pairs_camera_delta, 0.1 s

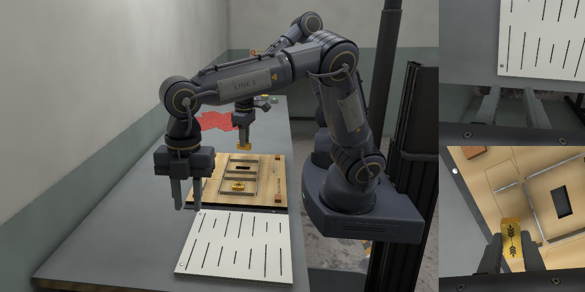R 92 -14 1237, 3 93 37, -45 35 -83, 23. L -64 118 680, 3 93 36, 99 3 -16, 30. Base. Camera 512, -3 -93 -37

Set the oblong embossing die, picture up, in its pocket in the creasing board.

R: position x=-6 y=+23 z=-49 rotation rx=-0.2 ry=-8.8 rz=-3.6 grip=-23 | L: position x=+0 y=+0 z=+0 | base forward=+0 left=+0 turn_left=+0.0
